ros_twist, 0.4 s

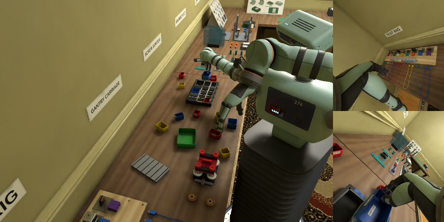R -303 -758 101, 0 1 -100, -90 -43 0, 0, tips 13 33 104, 20 44 105, 5 44 106. L 468 -10 514, 0 1 -100, -100 0 0, 81, tips 13 10 103, 18 -89 104, 3 -90 105. Base. Camera 974 327 985, -51 -63 -59, -76 65 -4

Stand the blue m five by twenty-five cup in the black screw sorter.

right_twist: {linear: {x: 0.077, y: -0.073, z: -0.041}, angular: {x: 0.00, y: 0.00, z: 0.18}}
right_gripper: {position: 0.000}
right_thumb: {thumb_x: 0.000, thumb_y: 0.000, thumb_z: 0.000}
right_index: {index_x: 0.000, index_y: 0.000, index_z: 0.000}
right_middle: {middle_x: 0.000, middle_y: 0.000, middle_z: 0.000}
left_twist: {linear: {x: 0.001, y: 0.001, z: 0.000}, angular: {x: 0.00, y: 0.00, z: 0.00}}
left_gripper: {position: 0.081}
left_thumb: {thumb_x: 0.000, thumb_y: 0.000, thumb_z: 0.000}
left_index: {index_x: 0.000, index_y: 0.000, index_z: 0.000}
left_middle: {middle_x: 0.000, middle_y: 0.000, middle_z: 0.000}
cmd_vel: {linear: {x: 0.000, y: 0.000}, angular: {z: 0.000}}
